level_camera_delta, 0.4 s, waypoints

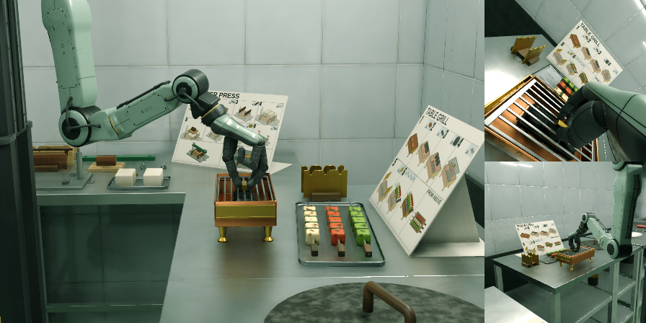R 5 416 1577, 2 99 -14, 100 -2 -1, 12, tips 18 38 149, 30 70 151, 7 68 150, -14 51 68. Base. Camera 529, 0 23 97, 100 1 0

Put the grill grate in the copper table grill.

R500500500500500500513t501496500i500507500m501510500r500499506
